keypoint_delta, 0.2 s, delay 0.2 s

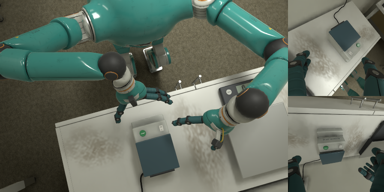R -5 767 58, 33 84 -42, 91 -18 37, 126, tips 0 -92 134, 12 91 136, -12 91 136. L 162 749 -16, -39 86 -32, -86 -21 46, 126, tips 0 76 145, 12 -74 147, -12 -74 147. Camera 951, -1 99 14, 100 1 0

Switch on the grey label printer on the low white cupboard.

done
